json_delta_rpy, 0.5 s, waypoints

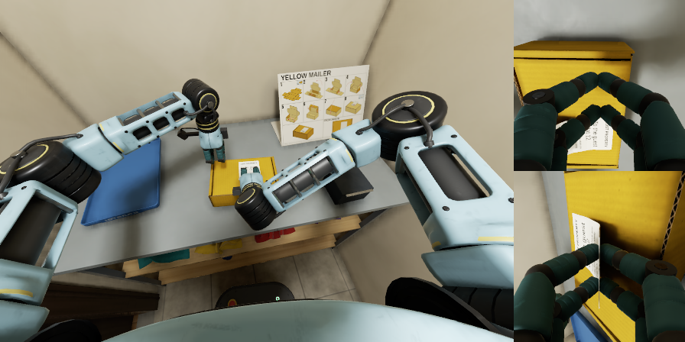R 459 -20 927, 79 0 -62, -62 -2 -79, 0, tips 19 -6 130, 19 6 129, -19 5 129, -19 -6 129. L 533 87 955, 0 0 -100, 100 0 0, 0, tips 19 5 131, 19 -8 131, -19 -5 131, -19 8 131. Base. Head -6 52. Camera 129 -7 1392, 61 -6 -79, -10 -99 0

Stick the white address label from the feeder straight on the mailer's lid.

{"right": {"position": {"x": -0.1, "y": -0.4, "z": 0.1}, "rotation": {"roll": -0.1, "pitch": 0.8, "yaw": 0.1}, "thumb": {"thumb_x": 0.0, "thumb_y": 8.2, "thumb_z": -3.7}, "index": {"index_x": 0.0, "index_y": -13.2, "index_z": -6.9}, "middle": {"middle_x": 0.0, "middle_y": -13.8, "middle_z": -7.8}, "ring": {"ring_x": 0.0, "ring_y": 15.0, "ring_z": -8.0}}, "left": {"position": {"x": 0.4, "y": -97.0, "z": -12.9}, "thumb": {"thumb_x": 0.0, "thumb_y": -3.6, "thumb_z": -1.6}, "index": {"index_x": 0.0, "index_y": 4.5, "index_z": -2.1}, "middle": {"middle_x": 0.0, "middle_y": 6.1, "middle_z": -2.7}, "ring": {"ring_x": 0.0, "ring_y": -4.0, "ring_z": -1.1}}, "base": {"forward": -0.1, "left": 0.0, "turn_left": 0.0}}
